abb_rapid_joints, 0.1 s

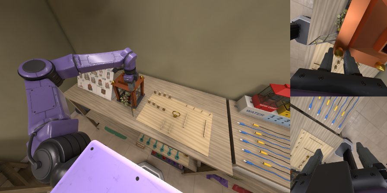R joints 167 17 -22 85 17 -91 48, 462 -479 400, 0 0 -100, -71 -71 0, 94. L joints 125 61 55 103 74 100 107, 501 316 235, 0 0 -100, 98 20 0, 30. Torso joints 841. Base. Head 26 50. Camera 119 34 693, 58 28 -77, 44 -90 0
T_ROB_R: MoveAbsJ [166.8,16.8,-22.4,84.8,16.7,-91.1,48.4], vmax, fine, tool0;
T_ROB_R: g_MoveTo 94.0;
T_ROB_L: MoveAbsJ [124.9,60.9,55.0,102.6,74.3,99.8,106.6], vmax, fine, tool0;
T_ROB_L: g_MoveTo 30.2;
Set_torso [841.5];
Set_base [0.0,0.0,0.0];
Set_head [26.1,50.0];

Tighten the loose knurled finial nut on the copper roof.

T_ROB_L: MoveAbsJ [122.8,61.4,57.0,102.6,72.9,100.3,142.1], vmax, fine, tool0;
